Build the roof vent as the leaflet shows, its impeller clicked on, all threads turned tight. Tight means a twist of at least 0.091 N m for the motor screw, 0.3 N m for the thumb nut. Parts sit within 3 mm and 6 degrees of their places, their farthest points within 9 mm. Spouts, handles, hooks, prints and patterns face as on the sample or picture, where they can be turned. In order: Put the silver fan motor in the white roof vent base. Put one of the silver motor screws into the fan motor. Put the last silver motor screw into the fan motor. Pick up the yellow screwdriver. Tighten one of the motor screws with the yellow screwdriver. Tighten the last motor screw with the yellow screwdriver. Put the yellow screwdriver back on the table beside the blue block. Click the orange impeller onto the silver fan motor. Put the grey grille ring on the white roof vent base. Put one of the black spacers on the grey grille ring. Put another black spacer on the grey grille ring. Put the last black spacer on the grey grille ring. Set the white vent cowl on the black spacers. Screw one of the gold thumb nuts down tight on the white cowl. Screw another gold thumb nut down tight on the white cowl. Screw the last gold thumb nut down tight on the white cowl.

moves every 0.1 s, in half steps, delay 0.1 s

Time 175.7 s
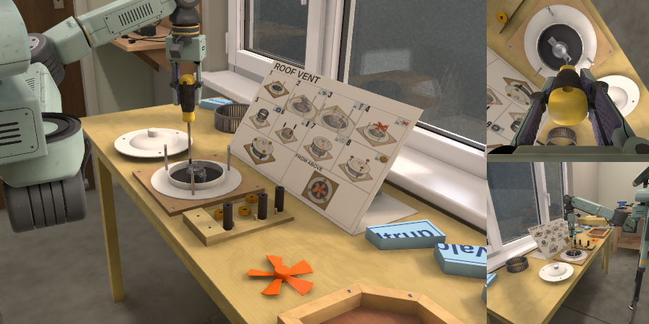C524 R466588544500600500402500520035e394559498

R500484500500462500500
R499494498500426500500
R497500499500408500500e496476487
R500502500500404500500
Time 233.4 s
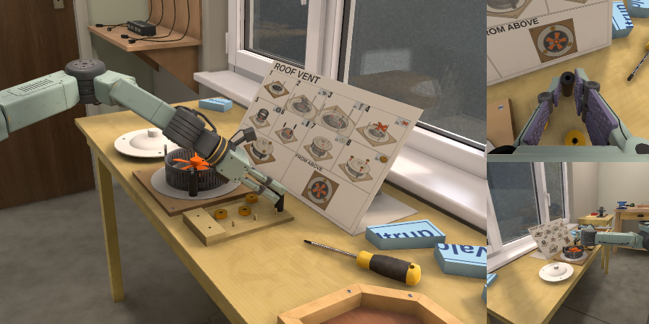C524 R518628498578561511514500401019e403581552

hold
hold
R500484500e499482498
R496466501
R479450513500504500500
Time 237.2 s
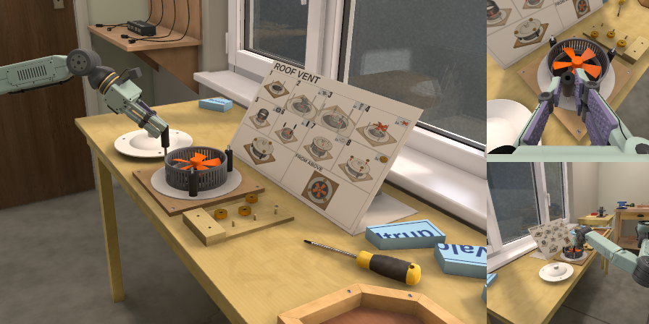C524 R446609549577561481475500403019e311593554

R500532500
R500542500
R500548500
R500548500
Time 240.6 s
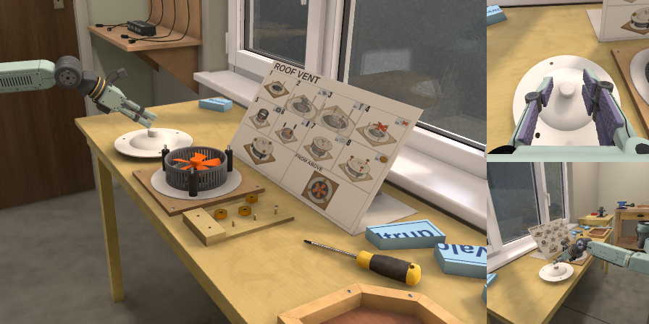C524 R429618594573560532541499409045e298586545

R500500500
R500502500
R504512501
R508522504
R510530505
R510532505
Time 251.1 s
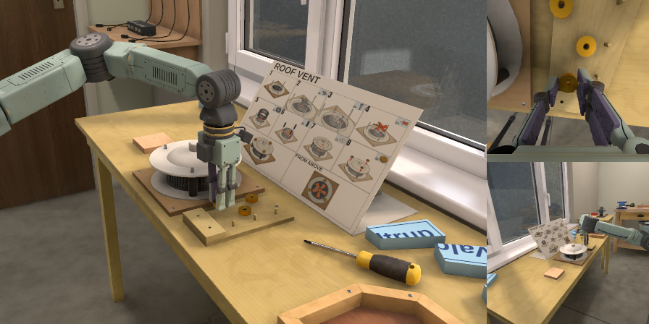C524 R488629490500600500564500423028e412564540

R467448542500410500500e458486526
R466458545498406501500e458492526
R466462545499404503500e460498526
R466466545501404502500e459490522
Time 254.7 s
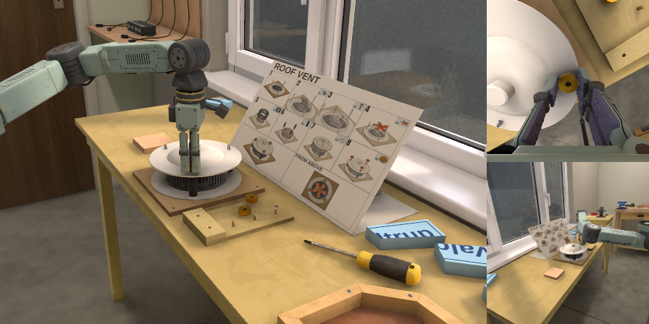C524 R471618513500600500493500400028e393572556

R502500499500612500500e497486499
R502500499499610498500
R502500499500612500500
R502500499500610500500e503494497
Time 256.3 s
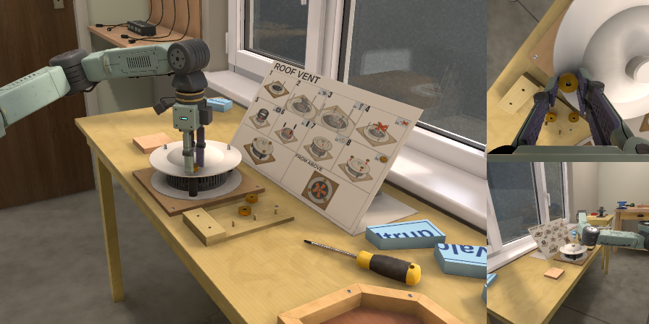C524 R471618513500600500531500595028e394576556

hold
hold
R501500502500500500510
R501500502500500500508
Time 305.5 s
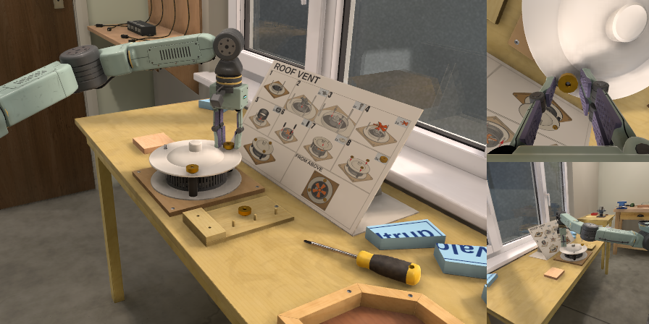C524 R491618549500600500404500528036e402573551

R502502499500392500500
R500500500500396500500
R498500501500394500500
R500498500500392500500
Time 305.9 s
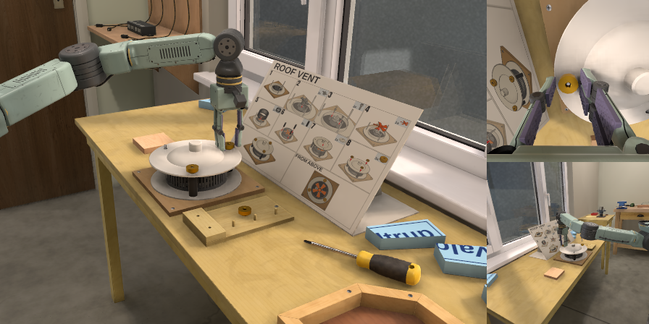C524 R491618549500600500412500452036e402571550

R500500500500394500500
R500500500500396500500
R498500501500394500500
R500502500500394500500
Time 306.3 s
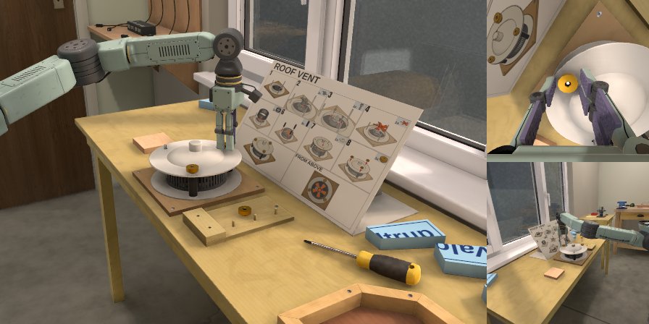C524 R491618549500600500464500407036e401569550

R501500502500394500500
R500500500500394500500e497494499
R500500500500394500500
R500500500500394500500
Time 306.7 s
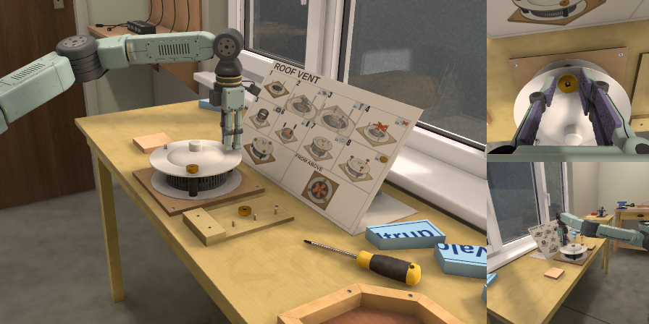C524 R491618549500600500551500414036e401567550

R500498500500394500500
R499500498500394500500
R500500500500396500500
R500500500500392500500
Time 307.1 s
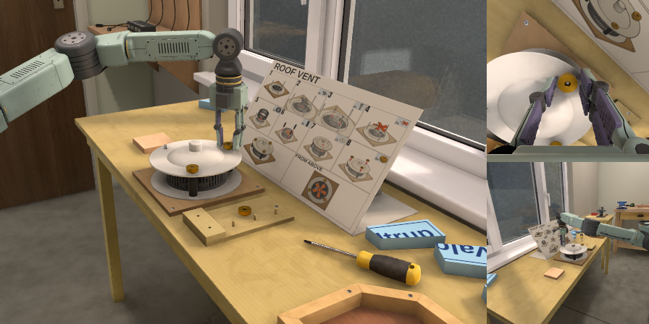C524 R491618549500600500597500475036e401565549

R500498500500392500500
R500500500500394500500
R500500500500394500500
R500500500500394500500
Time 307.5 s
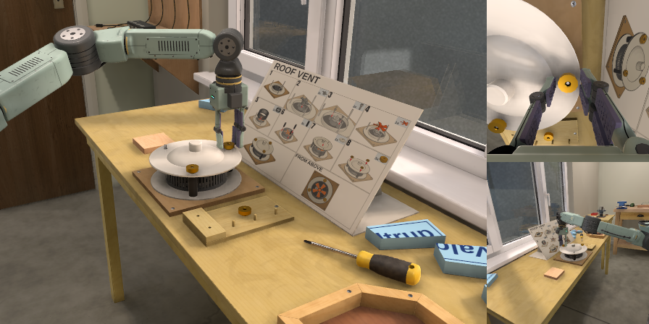C524 R491618549500600500585500553036e400561548

R499500498500396500500e499490496
R500500500500418500500
R500500500500460500500
hold
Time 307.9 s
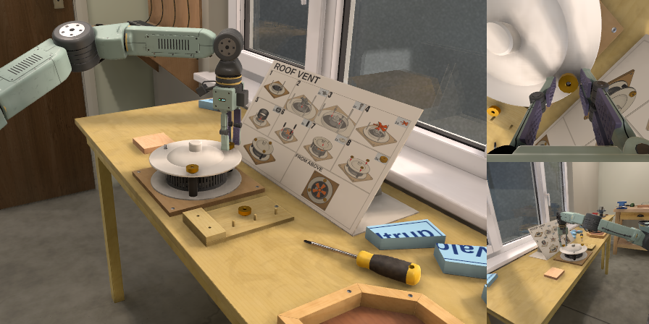C524 R491618549500600501534500594036e400559547

hold
R500500500500500500480
hold
hold
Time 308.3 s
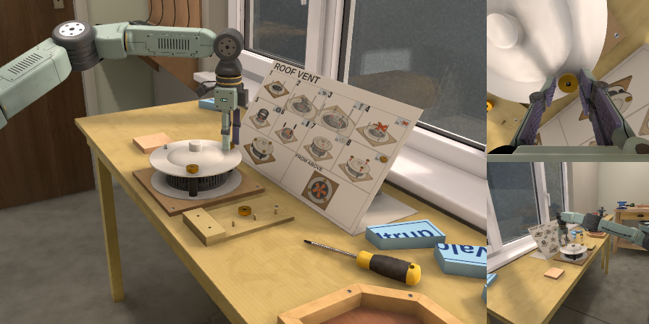C524 R491618549500600501524500597036e401559547

hold
hold
hold
R500500500500508500500
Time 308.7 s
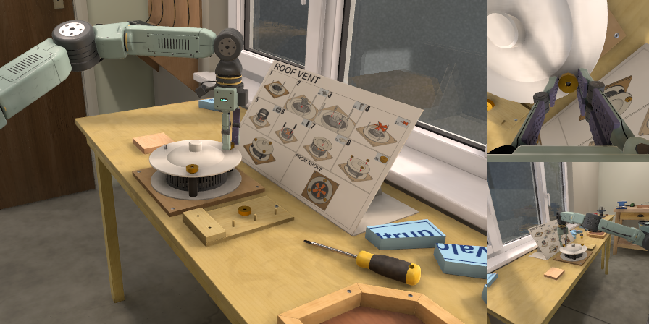C524 R491618549500600500524500597028e401559547

R500500500500546500500
R500500500500584500500
R500500500500602500500
R500500500498606501500
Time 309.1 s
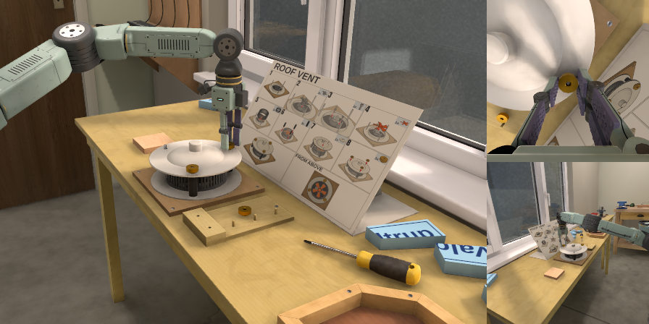C524 R491618549500600501554500584028e400560548

R500500500498606501500
R500500500500606500500
R500500500500606500500
R500500500500608500500
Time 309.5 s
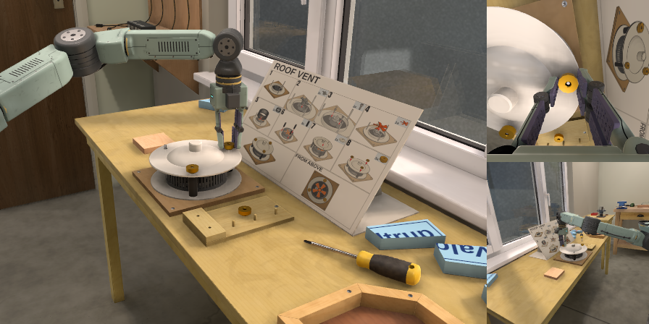C524 R491618549500600500598500522028e400563549

R500500500500606500500
R502500499500606500500
R502500499500606500500
R502500499500606500500
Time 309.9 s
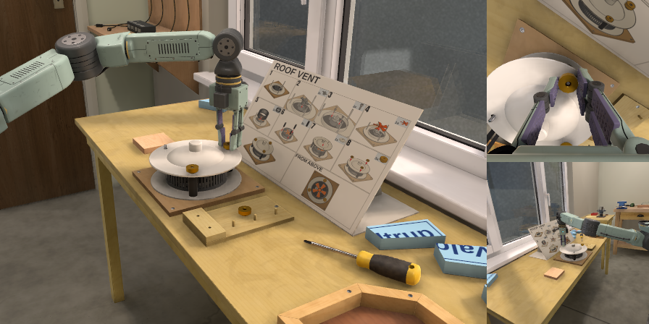C524 R491618549500600500583500445028e401566550

R500500500500606500500
R500500500500608500500
R500500500500606500500
R500500500500606500500
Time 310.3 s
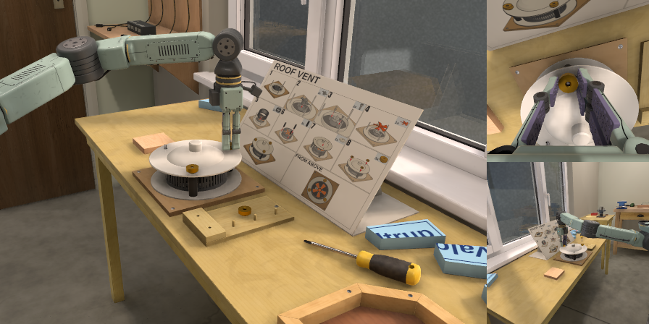C524 R491618549500600500519500402028e401568550

R499500498500606500500
R499500498500608500500
R499500498500608500500
R500500500500608500500
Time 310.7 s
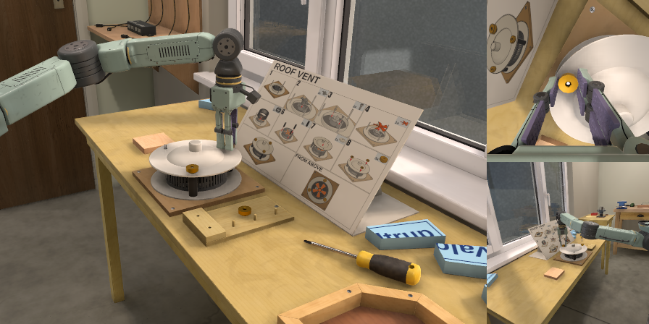C524 R491618549500600500443500418028e401570551

R500500500500604500500
R500500500500606500500
R500500500500608500500
R500500500500608500500
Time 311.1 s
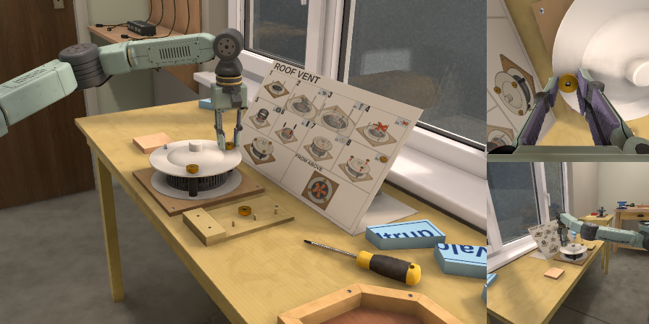C524 R491618549500600500402500482028e402572551

R500500500500604500500
R500500500500606500500
R500500500502608499500
R500500500502608499500
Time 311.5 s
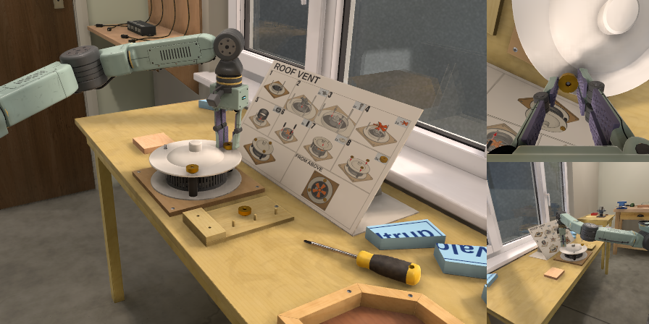C524 R491618549500600500419500558028e402573551

R500500500500606500500
R500502500500600500500
R500500500500564500500
hold
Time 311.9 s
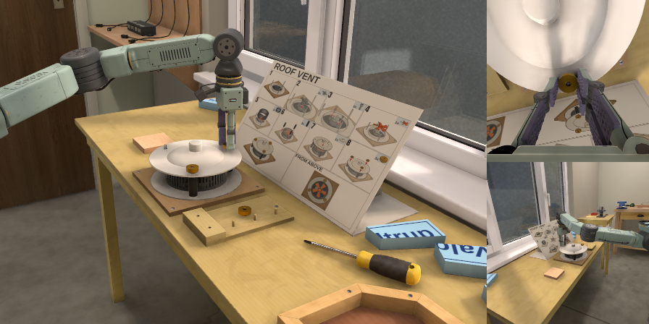C524 R491618549500600500483500599028e402574551

hold
hold
R500500500500500500510
R500500500500500500508
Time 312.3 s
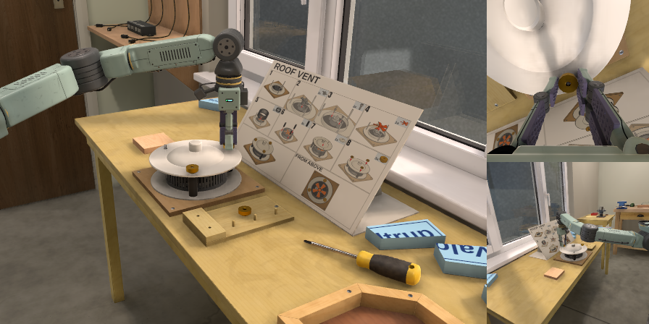C524 R491618549500600500493500600028e402574551

hold
hold
R500500500500476500500
R500500500500434500500
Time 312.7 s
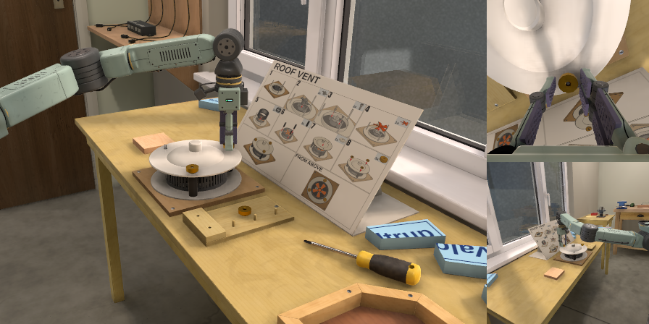C524 R491618549500600500493500600036e402574551

R500498500500406500500
R500498500500394500500
R500500500500394500500
R501502502500392500500e500502500
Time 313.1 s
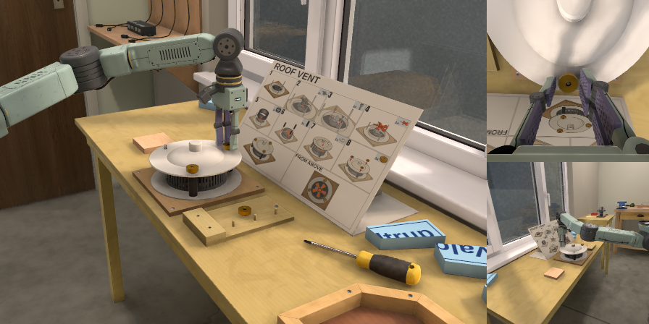C524 R491618549500600500445500584036e402573551

R501500502500394500500
R502500499500394500500
R501500497500394500500
R500502500500392500500
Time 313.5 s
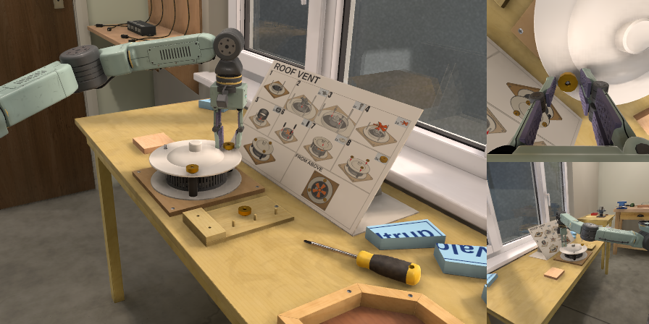C524 R491618549500600500402500519036e402573551

R499500503500394500500
R500500500500396500500
R500500500500394500500
R500500500500392500500
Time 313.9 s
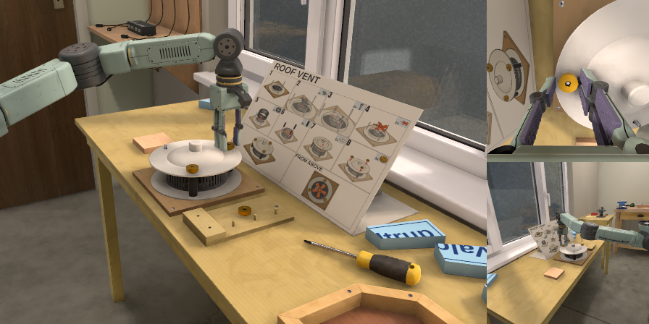C524 R491618549500600500424500436036e402571550

R500500500500394500500
R500500500500396500500
R500500500500394500500
R500500500500396500500
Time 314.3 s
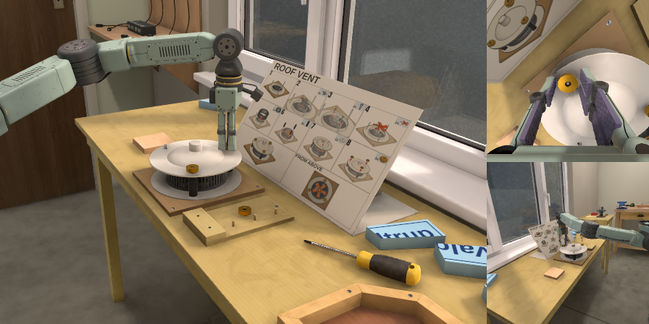C524 R491618549500600500494500400036e401569550

R500500500500396500500
R500500500500392500500
R498500501500392500500
R498500501500394500500
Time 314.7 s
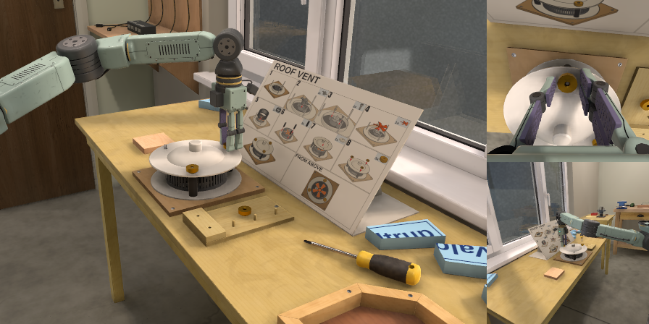C524 R491618549500600500566500425036e401567550

R500500500500396500500
R500500500500392500500e499492498
R500500500500394500500
R499498498500396500500
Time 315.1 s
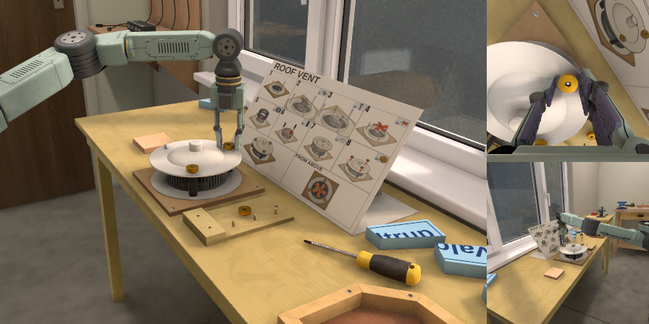C524 R491618549500600500600500496036e400564549

R501498497500394500500
R500500500500392500500
R500500500500394500500
R500500500500396500500
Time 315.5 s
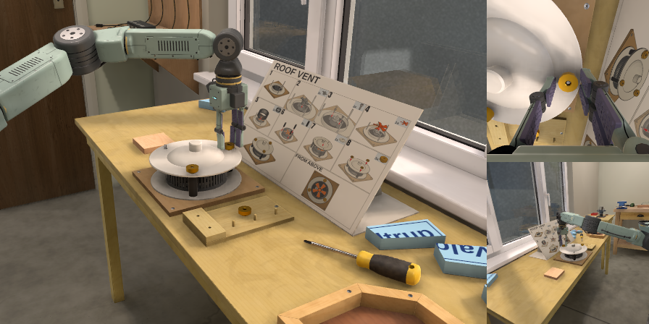C524 R491618549500600500573500569036e400561548

R500500500498416501500
R500500500500462500500
R502500499500490500500
hold
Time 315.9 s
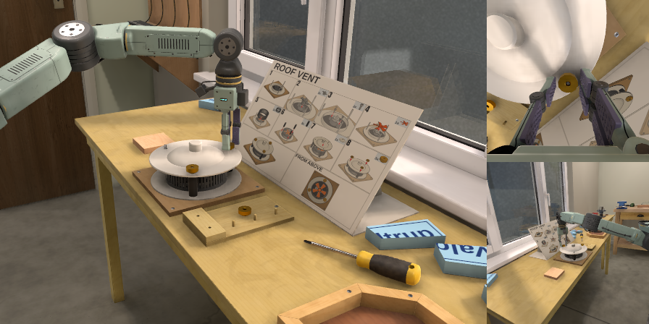C524 R491618549500600500524500597036e400559547

R500502500
R498502501500502500480
hold
hold
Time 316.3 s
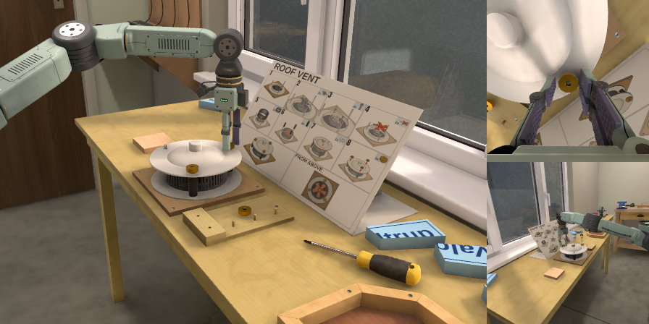C524 R491618549500600500524500597035e400559547

hold
hold
hold
R502500499500524500500
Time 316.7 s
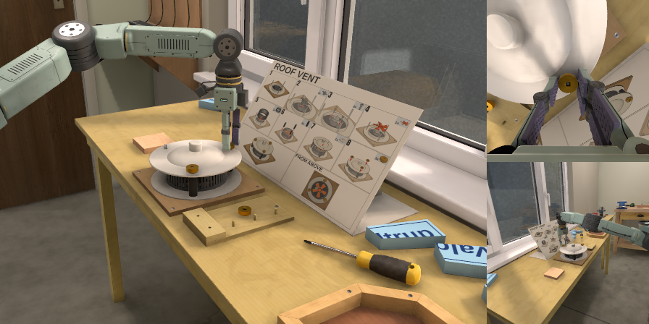C524 R491618549500600500525500597028e400559547

R500500500500566500500
R500500500500594500500
R500500500500606500500
R500500500500608500500
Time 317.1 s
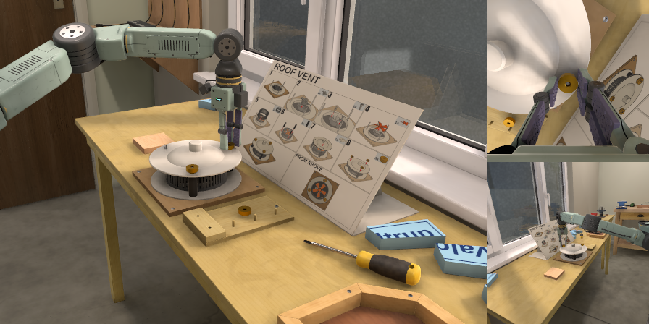C524 R491618549500600500562500579028e400560548

R500500500500606500500
R500500500500606500500
R500500500498608501500
R500500500498608501500
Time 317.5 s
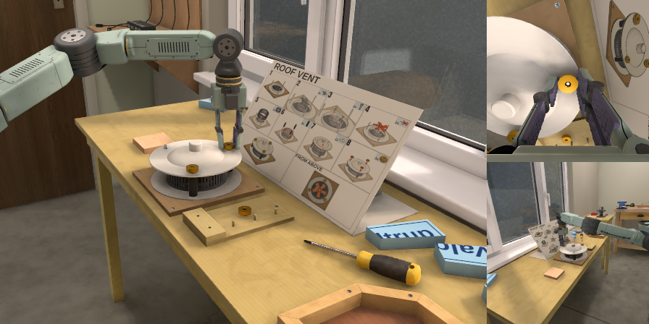C524 R491619549500600501598500521028e400563549

R500500500500608500500
R500500500500606500500
R500500500500606500500
R500500500500606500500
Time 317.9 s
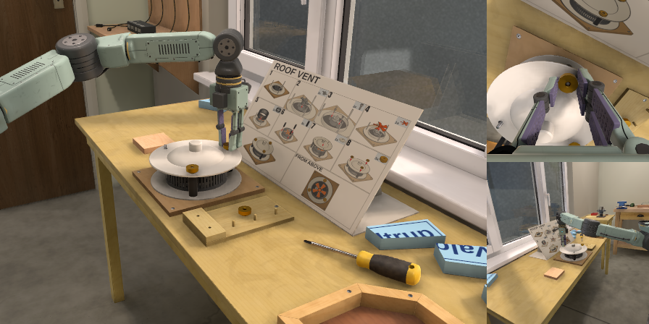C524 R491619549500600500577500436028e401566550

R500500500500604500500
R500500500500606500500
R500500500500610500500
R500500500500606500500
